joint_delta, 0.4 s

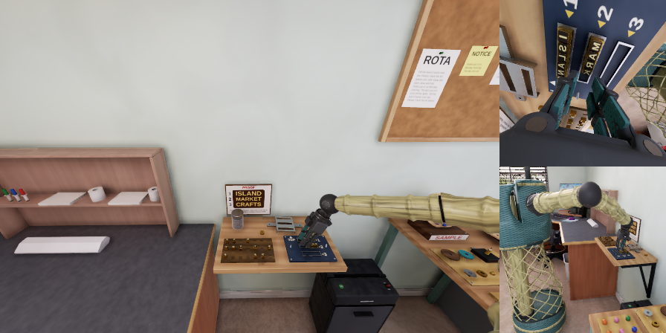R joints 128 72 30 109 -66 -52 -54, 645 -444 61, 8 36 -93, -96 28 2, 27. Torso joints 716. Base. Camera 139 -27 728, 88 -24 -41, -26 -96 0

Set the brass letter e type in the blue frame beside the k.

R527402463511481514889500 B500500500
